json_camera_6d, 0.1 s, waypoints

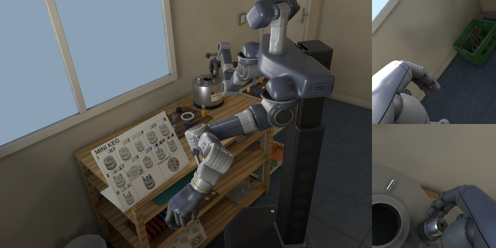R 197 -344 2037, 9 85 52, -38 -45 81, 42, tips 15 18 125, 24 75 126, 7 75 126, -10 40 65, -22 40 58. L -5 292 908, 9 85 52, 93 -26 27, 45, tips 15 -17 124, 24 -76 126, 7 -77 125, -10 -40 66, -21 -39 60. Base. Camera 979, -8 -85 -52
{"right": {"position": [0.197, -0.344, 2.037], "rotation": [-0.918, 0.274, -0.285, -0.385, -0.451, 0.805], "gripper": 0.042, "thumb": [0.015, 0.018, 0.125], "index": [0.024, 0.075, 0.126], "middle": [0.007, 0.075, 0.126], "ring": [-0.010, 0.040, 0.065], "little": [-0.022, 0.040, 0.058]}, "left": {"position": [-0.005, 0.292, 0.908], "rotation": [-0.365, -0.460, 0.809, 0.927, -0.260, 0.270], "gripper": 0.045, "thumb": [0.015, -0.017, 0.124], "index": [0.024, -0.076, 0.126], "middle": [0.007, -0.077, 0.125], "ring": [-0.010, -0.040, 0.066], "little": [-0.021, -0.039, 0.060]}, "base": [0.000, 0.000, 0.000]}

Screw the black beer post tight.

{"right": {"position": [0.198, -0.344, 2.037], "rotation": [-0.482, 0.493, -0.725, -0.872, -0.186, 0.454], "gripper": 0.041, "thumb": [0.015, 0.018, 0.125], "index": [0.024, 0.076, 0.126], "middle": [0.007, 0.076, 0.125], "ring": [-0.010, 0.041, 0.065], "little": [-0.022, 0.040, 0.059]}, "left": {"position": [-0.005, 0.292, 0.908], "rotation": [-0.365, -0.461, 0.809, 0.927, -0.260, 0.270], "gripper": 0.045, "thumb": [0.015, -0.017, 0.124], "index": [0.024, -0.076, 0.126], "middle": [0.007, -0.077, 0.125], "ring": [-0.010, -0.041, 0.065], "little": [-0.021, -0.040, 0.060]}, "base": [0.000, 0.000, 0.001]}
